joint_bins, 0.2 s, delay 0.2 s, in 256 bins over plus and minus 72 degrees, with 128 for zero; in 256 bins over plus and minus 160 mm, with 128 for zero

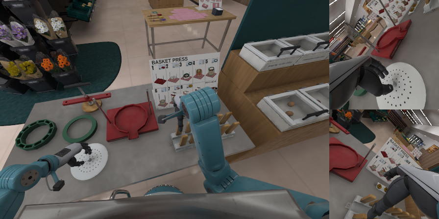R joints 20 -8 -31 132 -20 -114 19, 403 -75 222, 0 0 -100, 100 0 0, 96, tips 15 -12 123, 24 105 124, 6 106 125. L joints -32 32 18 125 43 -52 -12, 309 354 53, 4 -1 -100, -97 26 -4, 29, tips 15 -25 124, 23 -69 126, 6 -69 126. Torso joints 338. Base. Head -3 53. Camera 132 -4 625, 60 -3 -80, -5 -100 0

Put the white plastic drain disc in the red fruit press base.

128 128 128 128 128 128 128 255 128 128 128 128 128 128 128 128 128 129 127 125 122 127 133 125 69 128 125 128 128 131 128 128 131 128 128 128 128 128 128 128
